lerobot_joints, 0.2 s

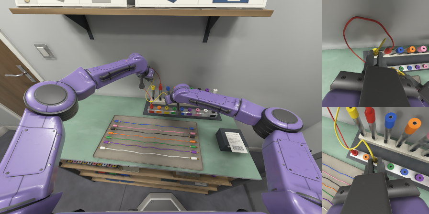R joints 93 31 83 90 -97 -62 61, 651 -46 138, 58 27 -77, 42 -91 0, 14. L joints 114 12 58 55 -55 -55 37, 752 69 240, 60 -19 -78, -32 -95 -1, 13. Torso joints 732. Base. Head 0 46. Camera 130 0 619, 70 0 -72, 0 -100 0
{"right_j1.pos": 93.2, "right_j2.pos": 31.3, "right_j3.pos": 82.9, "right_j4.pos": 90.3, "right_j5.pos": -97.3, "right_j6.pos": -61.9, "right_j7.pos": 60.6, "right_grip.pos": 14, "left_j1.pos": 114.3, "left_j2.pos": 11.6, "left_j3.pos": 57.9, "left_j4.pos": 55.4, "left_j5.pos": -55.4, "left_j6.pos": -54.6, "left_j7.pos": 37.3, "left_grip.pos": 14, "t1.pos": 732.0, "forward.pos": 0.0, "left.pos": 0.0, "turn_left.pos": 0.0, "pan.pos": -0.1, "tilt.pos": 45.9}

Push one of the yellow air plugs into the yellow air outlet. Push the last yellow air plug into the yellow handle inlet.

{"right_j1.pos": 91.1, "right_j2.pos": 30.9, "right_j3.pos": 81.7, "right_j4.pos": 89.2, "right_j5.pos": -100.8, "right_j6.pos": -58.7, "right_j7.pos": 61.0, "right_grip.pos": 0, "left_j1.pos": 110.4, "left_j2.pos": 8.6, "left_j3.pos": 58.6, "left_j4.pos": 49.4, "left_j5.pos": -55.9, "left_j6.pos": -52.9, "left_j7.pos": 35.0, "left_grip.pos": 0, "t1.pos": 732.5, "forward.pos": 0.0, "left.pos": 0.0, "turn_left.pos": 0.0, "pan.pos": -0.1, "tilt.pos": 45.9}
